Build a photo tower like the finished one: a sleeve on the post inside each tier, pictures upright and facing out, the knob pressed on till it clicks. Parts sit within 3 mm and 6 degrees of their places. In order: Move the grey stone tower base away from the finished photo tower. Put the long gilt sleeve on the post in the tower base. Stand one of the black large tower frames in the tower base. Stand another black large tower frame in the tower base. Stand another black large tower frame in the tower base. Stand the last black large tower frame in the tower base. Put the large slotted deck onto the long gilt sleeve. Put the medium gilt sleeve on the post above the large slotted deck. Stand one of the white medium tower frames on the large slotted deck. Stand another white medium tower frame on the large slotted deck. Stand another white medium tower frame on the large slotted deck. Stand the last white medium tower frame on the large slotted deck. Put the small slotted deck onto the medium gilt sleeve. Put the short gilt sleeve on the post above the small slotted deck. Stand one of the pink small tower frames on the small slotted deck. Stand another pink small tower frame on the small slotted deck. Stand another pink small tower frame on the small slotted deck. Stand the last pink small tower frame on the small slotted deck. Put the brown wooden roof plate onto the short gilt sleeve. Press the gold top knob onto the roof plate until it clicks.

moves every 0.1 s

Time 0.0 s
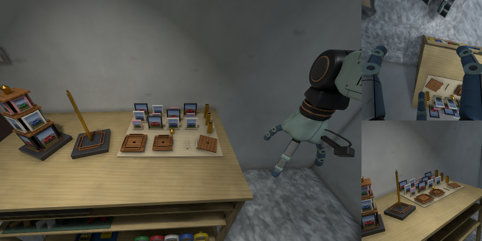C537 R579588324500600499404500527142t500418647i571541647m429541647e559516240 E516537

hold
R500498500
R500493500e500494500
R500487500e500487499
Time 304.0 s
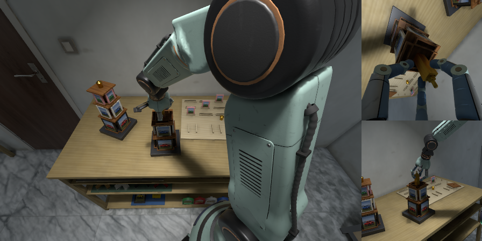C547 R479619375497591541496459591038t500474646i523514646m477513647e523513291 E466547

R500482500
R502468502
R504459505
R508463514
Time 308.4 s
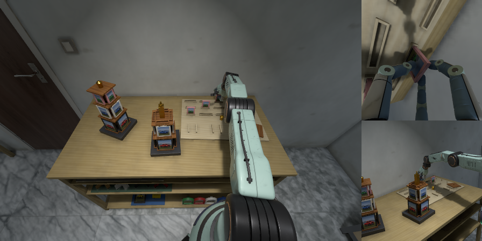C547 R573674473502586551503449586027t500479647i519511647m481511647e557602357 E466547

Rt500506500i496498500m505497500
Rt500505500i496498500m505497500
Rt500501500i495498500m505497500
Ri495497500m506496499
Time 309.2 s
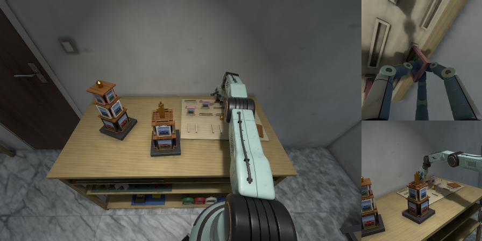C547 R573674473502586551503449586012t500480647i510506647m491506648e557602357 E466547

Ri494496499
hold
Rt500506497i494496496m507495495
Rt500508497i493495495m509494494
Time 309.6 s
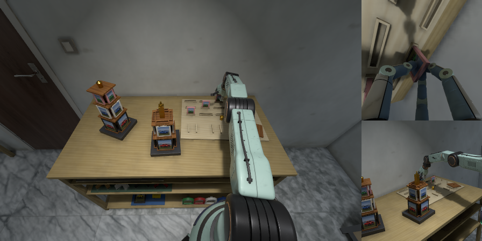C547 R573674473502586551503449586008t500480647i507504647m494504648e557602357 E466547

hold
hold
hold
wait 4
R500500499499501500500
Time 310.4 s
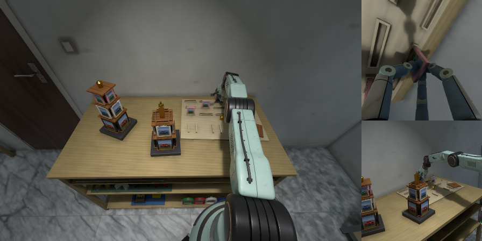C547 R573674473502586551503449586007t500480647i507504647m494504647e557602357 E466547

R500500497498501500500
R500499496497500500500
R500499495497499500500
R500500495497500500500
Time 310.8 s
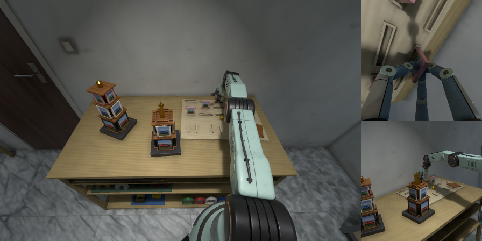C547 R573674471502588547503453588006t500481647i507503646m495503647e557602357 E466547

R499499496497500500500t500507497i493496496m508495495
R499498496t500508497i491496495m510494494
R500497496498500500500t500509496i490495494m511494493
R500494496498500500500t500510496i489495494m512493493
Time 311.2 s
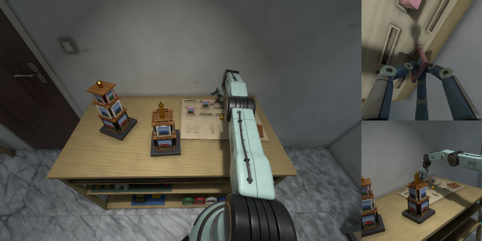C547 R572673469502590544503456590005t500482647i507503646m495503647e557601357 E466547

R500494497498500500500t500511496i488494493m513493492
R500489497t500511495i487493492m513492491
R500487497t500512494i486493491m515491490
R500486498t500513494i485492490m516491489
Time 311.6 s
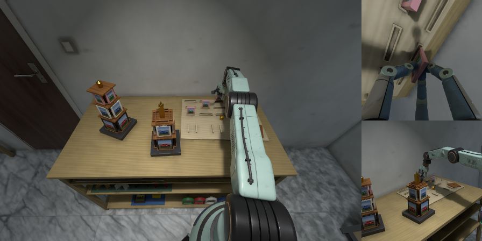C547 R572668468502590543503457590004t500482647i506503646m495503647e557595357 E466547

R500490499t500514493i484492489m517490488
R500495499i483491488m518490487
Rt500515493i482490488m519489487
Rt500516492i481490487m519489485
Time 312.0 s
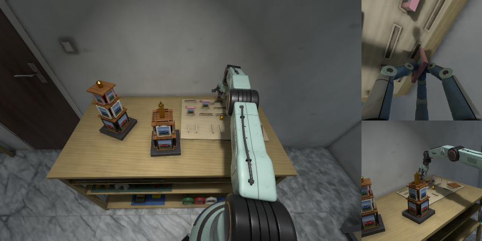C547 R572666468502590543503457590004t500483647i506503646m496503646e557592357 E466547

Ri480490486m520488484
R500499500t500518491i479489485m521488484
R498492498i479489484m522487483
R495485495499499500500t500519490i478488483m523487482
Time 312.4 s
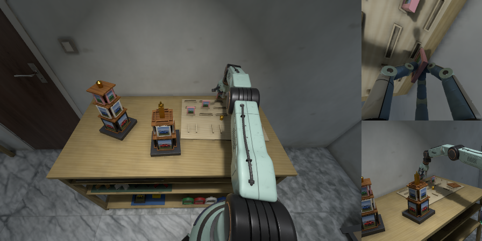C547 R572663467502590543503457590003t500483647i506502646m496502646e556590357 E466547

R486478486499497499500t500520489i477488482m524486481
R476476475498495498500t500521489i476488482m524486480
R466472465497492497500t500521488i475487481m525485479
R460473459496488496500t500522488i474487480m526485478
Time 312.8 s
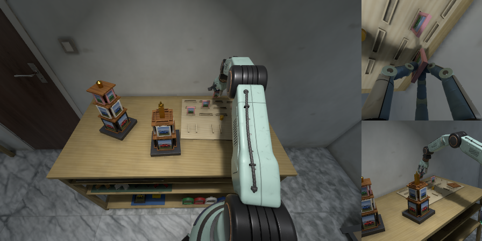C547 R562654458501591541495459591003t500483647i506502645m496502646e550566351 E466547

R457473456494482494500t500523487i474486479m527484477
R457474456492477493500i473486478m527484476
R459474457492473493500
R460475458491469493500
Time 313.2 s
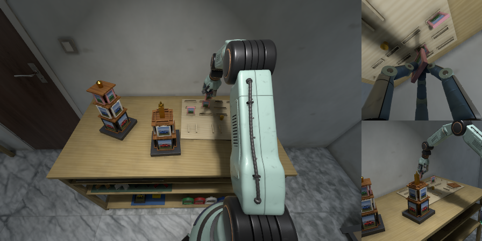C547 R542641436498595532456470585003t500483646i506502645m496502646e541545339 E466547

R462475461491467494500
R463475462491465494500
R464476463492465495500
R463475463492465497500
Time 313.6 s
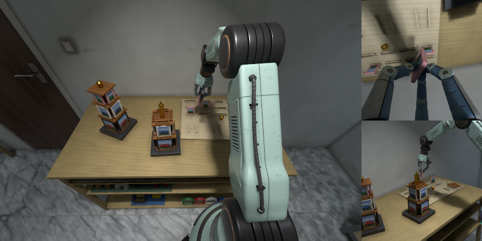C547 R526630419493598518417484554003t500483646i506502645m496502646e535534329 E466547

R461474461493465499500
R460474460494467500500
R457473457494471500500
R457475458495476500500
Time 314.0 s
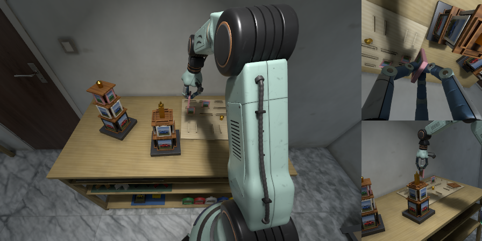C547 R508619400488599506402488513003t500483646i506502645m496502646e530525318 E466547

R458478459497482501500
R460481461497487502500
R464486465498490501500
R470492471498493501500
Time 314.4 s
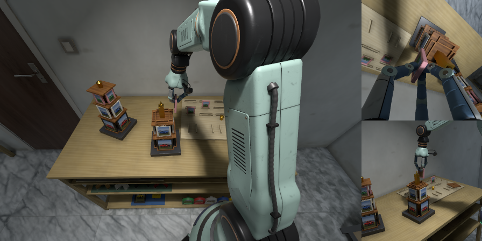C547 R492611384487599502401487494003t500483646i506502645m496502646e526519307 E466547

R481502482
R489509491
R496509497
R499505499
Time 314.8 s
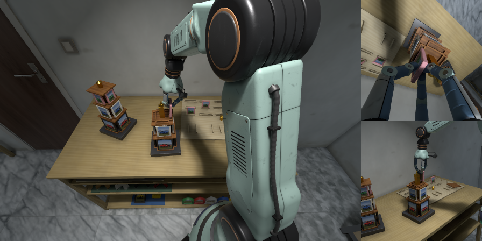C547 R488614380486599500401486493003t500483646i506502645m496502646e525518304 E466547

hold
hold
hold
R499501500500499499500
R499502499500499498500
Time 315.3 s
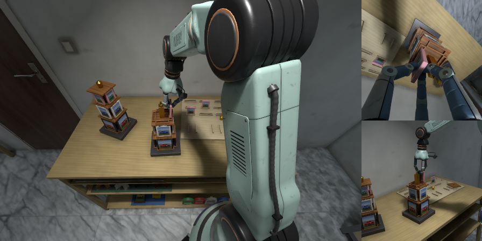C547 R487615380487599500401487493003t500483646i506502645m496502646e525518305 E466547

R498502499500500497500
R498503499500500497500
R499505499
R500507500
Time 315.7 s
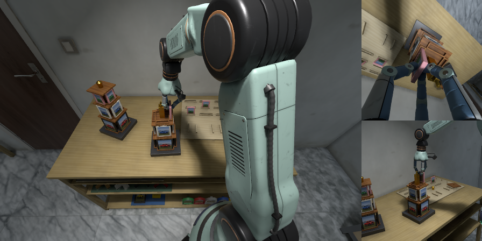C547 R487616379490599500401490493003t500483646i506502645m496502646e524519305 E466547

R500506500500501501500
R500505499499502502500
R500502499
R500501500500500501500
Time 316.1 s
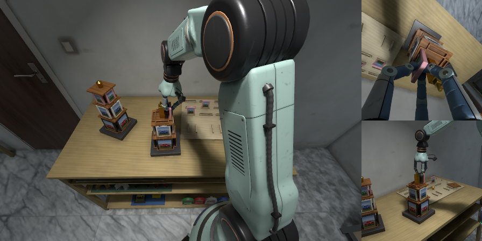C547 R487618379488599499401488494003t500483646i506502645m496502646e524519306 E466547

hold
hold
Rt500518490i479489484m522488483
R501500500t500506497i492496495m508495495
Rt500499500i501500500m499500500
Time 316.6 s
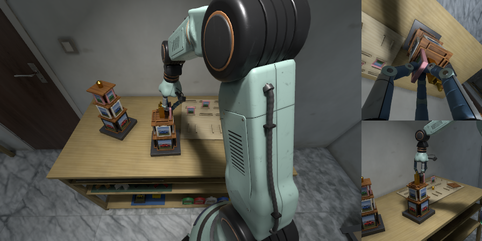C547 R487618379488599499401488494003t500483647i506502646m496502646e524519306 E466547

Rt500497500i503502500m497501500
Rt500496500i504502500m496502500
Rt500496499i507505500m491505499
Rt500496500i507505501m491506500
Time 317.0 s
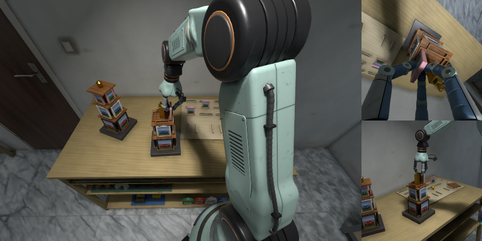C547 R487618379488599499401488494013t500478647i510505646m492505646e524519306 E466547

Rt500501500m493504500
Rt500505501
Rt500505500
R500495500
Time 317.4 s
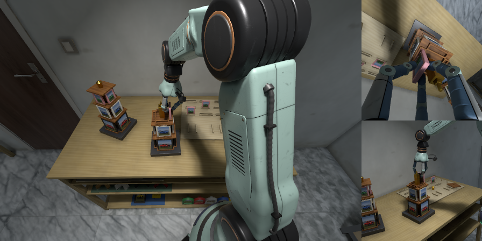C547 R487618379488599499401488494021t500480647i515508647m485509646e524519306 E466547

R500486500
R503480502
R508477505500501499500
R520483513500503499500
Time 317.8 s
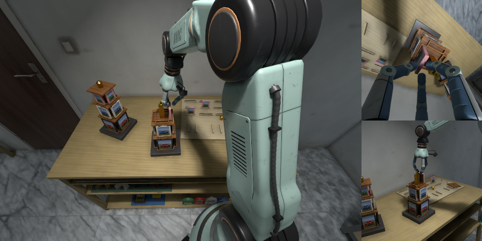C547 R489610380488599500401488495020t500481647i516509647m485509646e525518304 E466547

R535496524500505499500
R547508532501508498500t500495500i505503500m495503500
R553516536502511497500
R554520536502515496500
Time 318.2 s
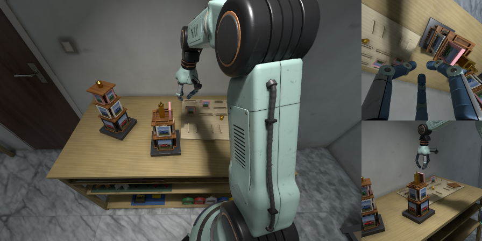C547 R508612393491600502401491506027t500478647i518510647m482510646e530521311 E466547

R552522534503520495500t500498500
R552525535505525494500i501501500
R551526535506528494500
R552527535508532494500
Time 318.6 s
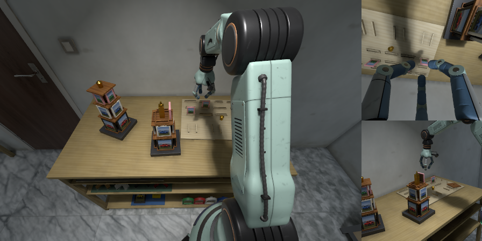C547 R530623408500600509408496540031t500476647i521512647m480512646e535527322 E466547

R550527533510534494500
R550528533512535495500
R548528533513534497500
R550529534513533498500
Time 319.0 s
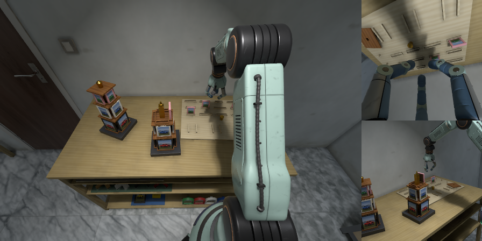C547 R553634423514597521439492579031t500476647i521512647m480512646e540536332 E466547

R550529535513530498500
R551529536513527499500
R549528535512522500500
R550529535510518500500
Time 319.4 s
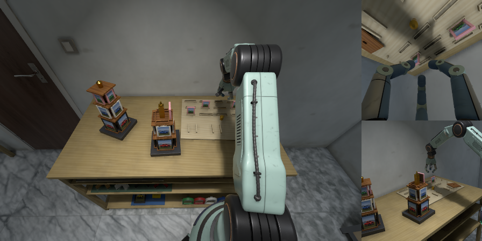C547 R575647438525592529474477594031t500476647i521512647m480512646e548550343 E466547

R549530535508513500500
R545530532507510500500
R537529527506507500500
R526526520504504500500
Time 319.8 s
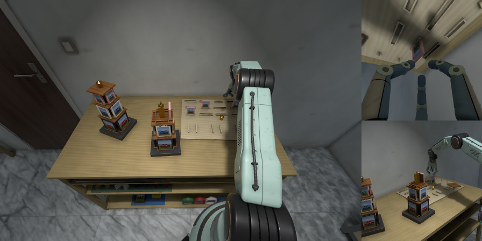C547 R594660452529590533490469595031t500476647i521512647m480512646e558572352 E466547

R515524512
R507519506
R501510503
R499504501
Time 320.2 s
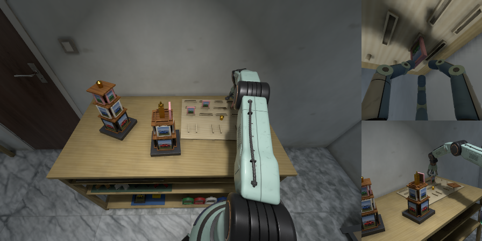C547 R599668455530589534492467594031t500476647i521512647m480512646e561582355 E466547

hold
hold
hold
R501502501498501500500
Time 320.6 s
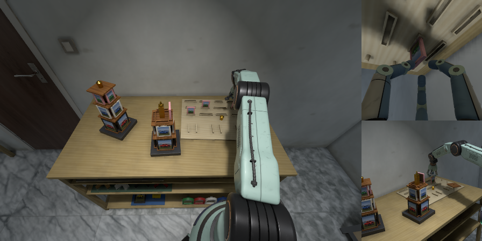C547 R599668456530589533492468594031t500476647i521512647m480512646e561582355 E466547

R501505501497503500500t500505500i496497500m504498500
R501511501496503500500
R501515501497502500500t500505500i496497500
R501515501498501500500t500505500i495498500m504498500
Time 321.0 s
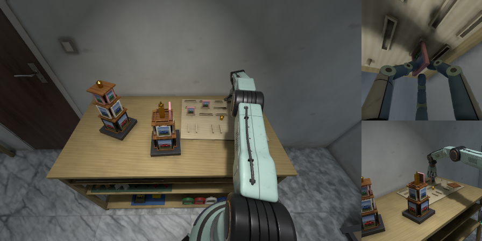C547 R599673456531591528495472596022t500481647i517509647m483510646e561593356 E466547

R501510500t500505500i495498500m504498500
R500505500t500505500i495498500m504498500
Rt500499500i495497500m504497500
Rt500499500i497498500m504497500
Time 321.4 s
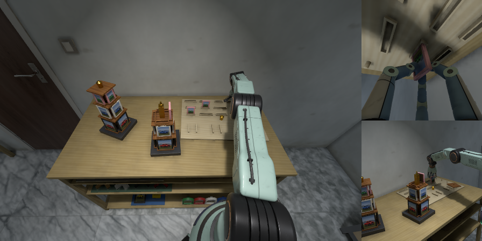C547 R599675456531591527495473596015t500483647i512507647m487509647e561596356 E466547

Ri500499499m505496499
Rm505496499
Rm505496500
hold
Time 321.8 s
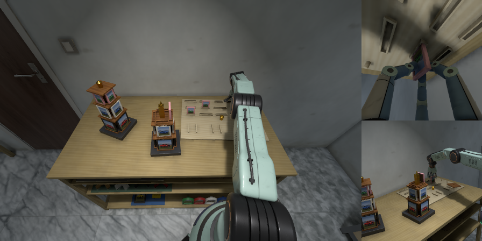C547 R599675456531591527495473596013t500482647i512507646m491506648e561596356 E466547

R500500500m505496499
R500496500t500504498i498499499m504496497
R500490500t500510496i490495495m511493493
R500483500t500515493i484491491m517489488
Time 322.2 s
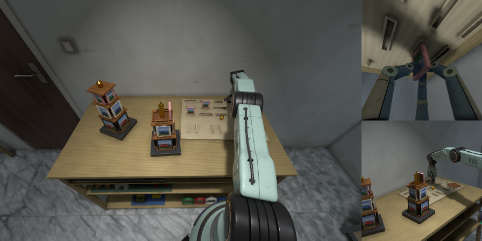C547 R599672456531591527495473596007t500484647i509506645m495506646e561594356 E466547

R500479500t500517492i484490490m518488487
R500485500i486491491m515488488
R500494500
R501498500
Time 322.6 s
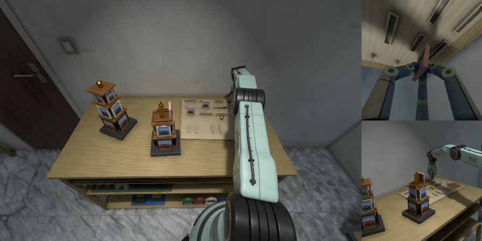C547 R599666456531591527495473596004t500485646i507504644m496505645e561590356 E466547

hold
hold
hold
R498492499
R494483497
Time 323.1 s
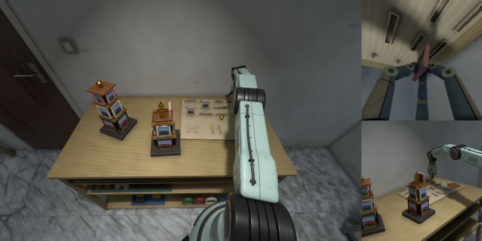C547 R599665456531591527495473596004t500485646i507504644m496505645e561588356 E466547

R484476490t500516492m514488489
R473474482
R461472474
R454474468499500500500
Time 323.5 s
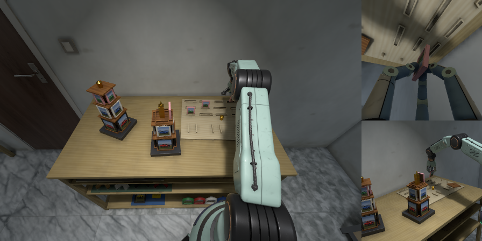C547 R588654449531591528495472596004t500485646i507504644m496504645e554566351 E466547

R451475464498501500500
R450477463497501501500
R449478461496500501500
R451480461496500501500m513488489
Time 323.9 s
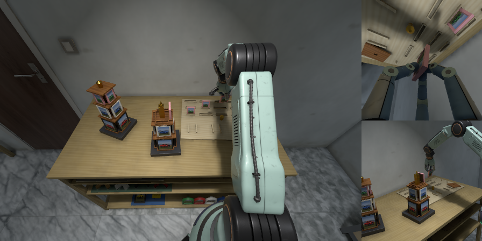C547 R567644432531592526495475597004t500485646i507504644m496504645e542545340 E466547

R452479460495501501500
R454479460495501501500
R455479459495501501500
R454477456494501501500
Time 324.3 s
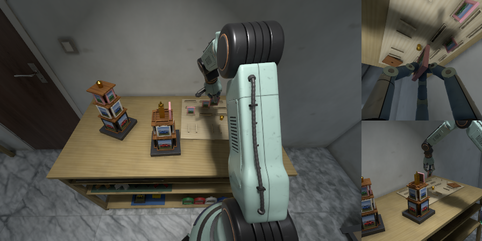C547 R546634414531593521496480598004t500485647i507504644m496504645e533531326 E466547

R455477456493501501500
R456477455493501501500t500516491m512488490
R458477455494501501500
R458476455495501501500
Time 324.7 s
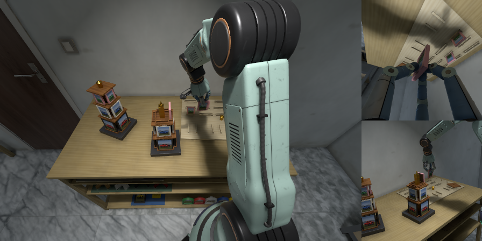C547 R528624394530594513497487599004t500485646i507504644m496504645e527522312 E466547

R457477455495501501500
R456477455495500501500
R455477457496500501500
R452478460
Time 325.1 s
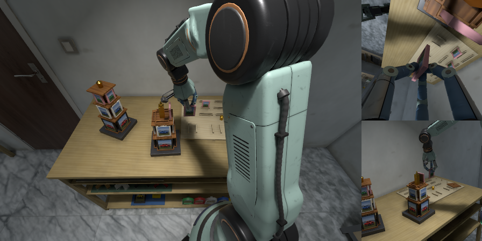C547 R509614375529595508497492600004t500485646i507504644m496504645e524516299 E466547

R447483468497501500500
R445489479
R449499496498500501500
R458508509
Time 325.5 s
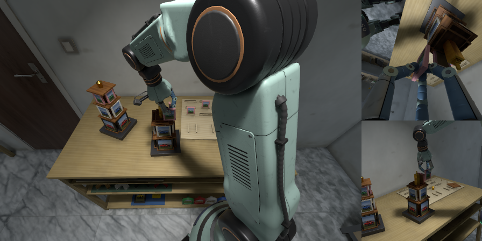C547 R487609365529595506498494600004t500485646i507504644m496504645e518517297 E466547

R474514512
R486516509
R495511504
R499505501t501517491m511487491
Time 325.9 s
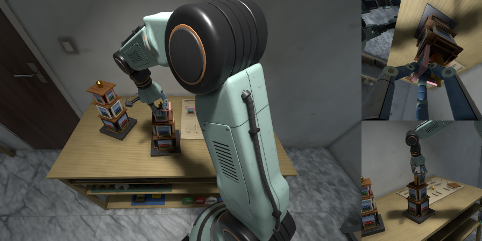C547 R480615369529595505498495600004t500485646i507504644m496504645e512521303 E466547

R500502500
hold
hold
hold
R500500501500499499500
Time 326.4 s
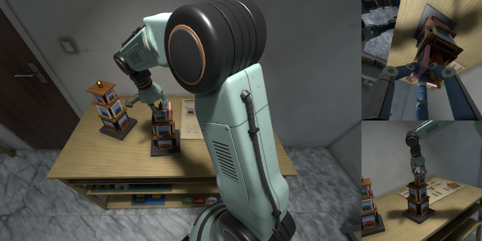C547 R479615369529596506498495600004t500485646i507504644m495504646e512521303 E466547

R501501501501498498500
R501502501501497498500
R501502501
R500504500500499499500
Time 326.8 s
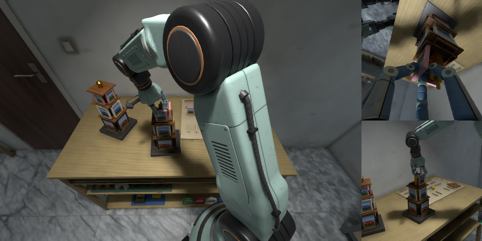C547 R480616369531595507494494600004t500485646i507504644m495504646e511521303 E466547

R500505500500499500500
R500505500
R500504501502500500500
R500503502503500500500
